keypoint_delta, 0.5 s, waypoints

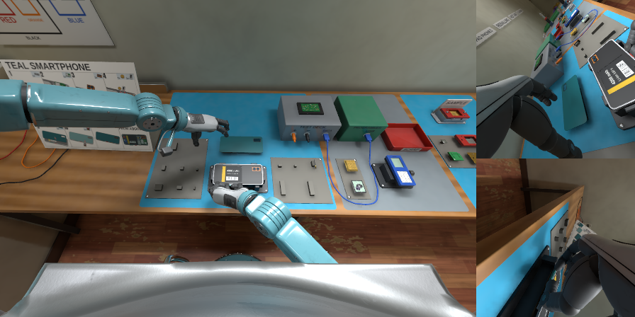R -36 550 246, -2 64 77, -100 -2 -1, 11, tips 17 28 106, 18 64 108, 7 44 67. L -89 485 383, 7 97 23, -94 14 -32, 88, tips 15 5 125, 21 -98 126, 4 -98 125. Base. Head 0 58. Camera 587, 0 85 53, 100 0 0

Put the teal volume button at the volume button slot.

R500501499504498502495498502t500498500i500502500m500499498 L500500500t500500500i500500500m500500500 B500500500 E500499
